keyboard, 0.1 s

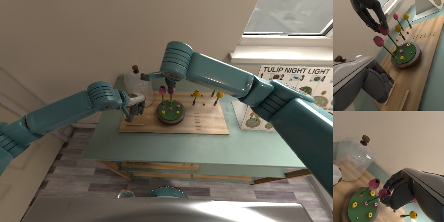R 21 355 379, 2 100 3, 9 -3 100, 19, tips 15 29 124, 24 63 125, 6 64 125. L -118 453 325, 0 100 0, -49 0 -87, 0, tips 21 -44 80, 18 -47 124, 6 -43 74. Base. Camera 549, 0 80 59, 100 0 0

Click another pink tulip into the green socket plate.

R> f2 x15
